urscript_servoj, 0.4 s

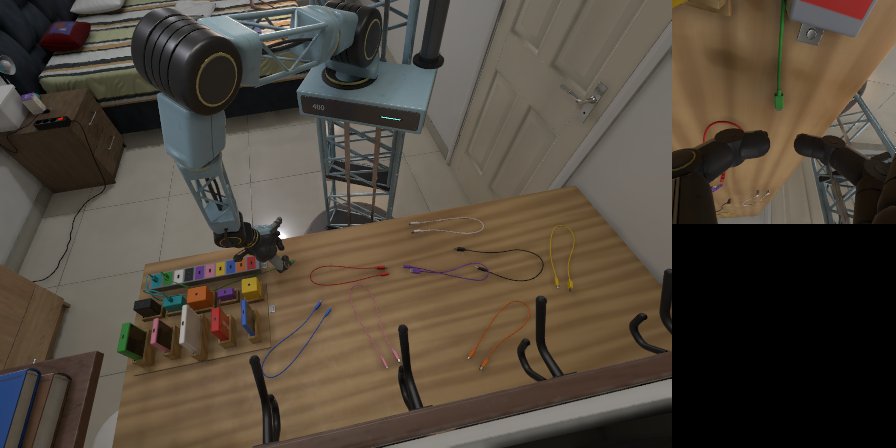R joints 12 68 -12 114 -140 -30 -99, 438 -125 75, -34 27 -90, -76 -65 10, 23, tips 0 -26 157, 30 124 158, 0 20 159, -30 121 160. Torso joints 727. Camera 904 253 1016, -54 -21 -81, -31 95 -4
servoj([0.2074, 1.1805, -0.2053, 1.9911, -2.4381, -0.5295, -1.7211])
rq_move(217)
set_thumb([0.000, -0.026, 0.157])
set_index([0.030, 0.124, 0.158])
set_middle([0.000, 0.020, 0.159])
set_ring([-0.030, 0.121, 0.160])
set_torso([0.727])

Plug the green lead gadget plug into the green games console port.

servoj([0.2219, 1.2310, -0.1821, 1.9528, -2.4565, -0.5045, -1.7140])
set_thumb([0.000, -0.024, 0.158])
set_index([0.030, 0.124, 0.157])
set_middle([0.000, 0.022, 0.160])
set_ring([-0.030, 0.124, 0.158])
set_torso([0.726])
